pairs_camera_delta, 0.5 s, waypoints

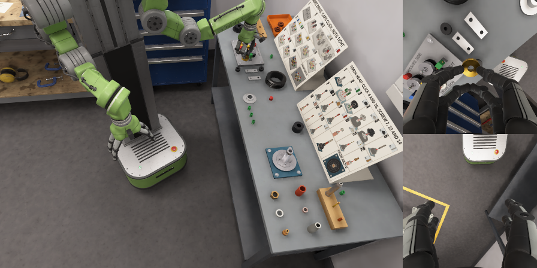R -249 36 912, -2 55 84, 83 -46 32, 126, tips 18 -74 147, 18 74 147, -18 74 147, -18 -74 147. L 217 -418 1310, -5 54 84, -65 62 -44, 21, tips 18 19 146, 18 -19 146, -18 -4 142, -18 7 143. Base. Camera 1761, 2 -55 -83

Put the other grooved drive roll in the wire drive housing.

R: position x=+0 y=+0 z=+0 index index_x=+0 index_y=+0 index_z=+0 middle middle_x=+0 middle_y=+0 middle_z=+0 ring ring_x=+0 ring_y=+0 ring_z=+0 | L: position x=+13 y=-72 z=+30 rotation rx=+1.3 ry=-22.9 rz=-33.5 grip=-15 thumb thumb_x=+0 thumb_y=-15 thumb_z=-7 index index_x=+0 index_y=+22 index_z=-10 middle middle_x=+0 middle_y=+12 middle_z=-7 ring ring_x=+0 ring_y=-12 ring_z=-6 | base forward=+0 left=+0 turn_left=+0.0
